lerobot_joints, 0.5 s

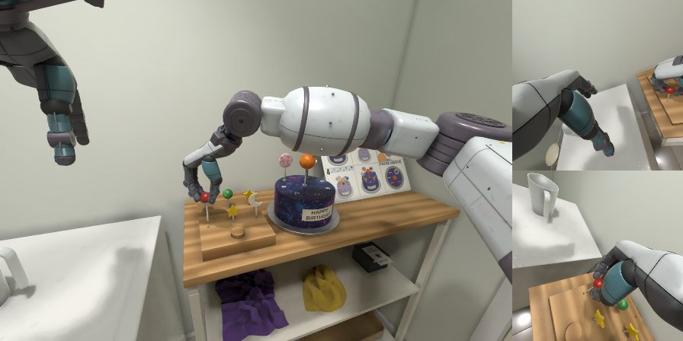R joints -34 119 83 113 88 -63 26, 735 -216 140, 0 0 -100, 88 48 0, 22, tips 22 37 153, 30 79 154, 5 80 154. L joints 150 33 -78 106 81 -98 72, 694 14 323, 0 0 -100, -100 0 0, 119, tips 21 14 152, 30 -130 154, 6 -130 154. Torso joints 289. Camera 252 -53 398, 77 -53 -35, -57 -82 0
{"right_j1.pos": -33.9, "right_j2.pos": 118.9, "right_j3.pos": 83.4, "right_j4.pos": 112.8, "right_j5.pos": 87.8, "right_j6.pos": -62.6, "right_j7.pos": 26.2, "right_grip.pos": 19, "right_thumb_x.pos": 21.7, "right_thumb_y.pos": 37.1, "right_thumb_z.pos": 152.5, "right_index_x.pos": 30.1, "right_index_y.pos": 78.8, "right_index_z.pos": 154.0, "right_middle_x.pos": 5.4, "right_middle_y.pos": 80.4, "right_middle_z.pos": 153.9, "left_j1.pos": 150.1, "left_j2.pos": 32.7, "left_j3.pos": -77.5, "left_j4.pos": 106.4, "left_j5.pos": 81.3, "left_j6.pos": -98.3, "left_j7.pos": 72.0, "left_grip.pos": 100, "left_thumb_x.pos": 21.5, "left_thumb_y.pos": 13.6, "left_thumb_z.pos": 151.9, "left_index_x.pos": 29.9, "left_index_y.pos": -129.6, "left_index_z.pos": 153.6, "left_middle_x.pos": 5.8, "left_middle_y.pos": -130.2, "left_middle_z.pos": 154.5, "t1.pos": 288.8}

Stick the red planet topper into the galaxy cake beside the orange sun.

{"right_j1.pos": -28.7, "right_j2.pos": 110.8, "right_j3.pos": 86.0, "right_j4.pos": 111.7, "right_j5.pos": 97.7, "right_j6.pos": -69.4, "right_j7.pos": 13.6, "right_grip.pos": 6, "right_thumb_x.pos": 21.7, "right_thumb_y.pos": 44.6, "right_thumb_z.pos": 150.5, "right_index_x.pos": 29.7, "right_index_y.pos": 74.3, "right_index_z.pos": 153.0, "right_middle_x.pos": 6.4, "right_middle_y.pos": 76.9, "right_middle_z.pos": 153.0, "left_j1.pos": 150.2, "left_j2.pos": 32.7, "left_j3.pos": -77.5, "left_j4.pos": 106.4, "left_j5.pos": 81.4, "left_j6.pos": -98.3, "left_j7.pos": 72.0, "left_grip.pos": 100, "left_thumb_x.pos": 21.5, "left_thumb_y.pos": 13.6, "left_thumb_z.pos": 151.9, "left_index_x.pos": 29.9, "left_index_y.pos": -129.6, "left_index_z.pos": 153.6, "left_middle_x.pos": 5.8, "left_middle_y.pos": -130.2, "left_middle_z.pos": 154.5, "t1.pos": 288.2}
